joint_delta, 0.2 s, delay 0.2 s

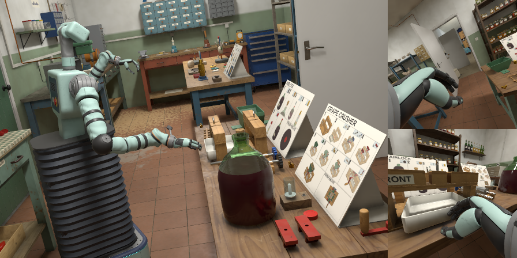R joints -4 44 -12 105 -12 -61 151, 465 -450 792, 76 6 -65, 26 -94 22, 26, tips 13 20 105, 20 59 105, 5 58 106. L joints 25 59 20 119 98 -88 53, 489 324 1122, 31 -40 -86, -92 8 -37, 19, tips 13 -23 105, 20 -55 105, 5 -55 105. Torso joints 244. Base. Camera -321 -2102 1409, 41 87 -27, 87 -46 -15

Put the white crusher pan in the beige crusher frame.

R562475511399482566475500t500500500 L501500499500500500500501t500500500i500500500m500500500 B500500500
